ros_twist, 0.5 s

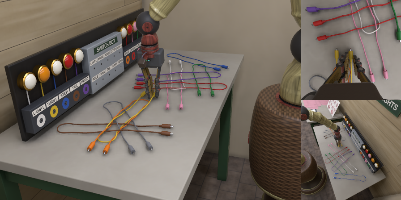R 566 69 827, 2 -14 -99, -100 -6 -1, 12. Base. Camera 127 1161 1331, 35 -84 -42, -93 -37 -4

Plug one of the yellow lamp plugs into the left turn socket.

twist: {linear: {x: 0.068, y: 0.139, z: 0.110}, angular: {x: -0.02, y: -0.01, z: 0.68}}
gripper: {position: 0.007}
cmd_vel: {linear: {x: 0.000, y: 0.000}, angular: {z: 0.000}}
